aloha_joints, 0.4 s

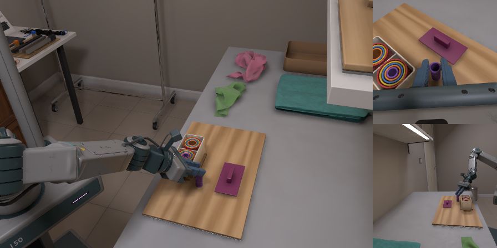R joints 19 58 71 133 -150 30 -84, 421 385 82, 32 74 -60, 92 -40 0, 21. Torso joints 480. Camera 877 -156 761, -55 60 -59, 76 65 -4
[0.337, 1.004, 1.244, 2.313, -2.617, 0.520, -1.460, 0.19, 0.480]

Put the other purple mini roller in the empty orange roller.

[0.361, 0.786, 1.340, 2.309, -2.426, 0.458, -1.402, 0.13, 0.480]
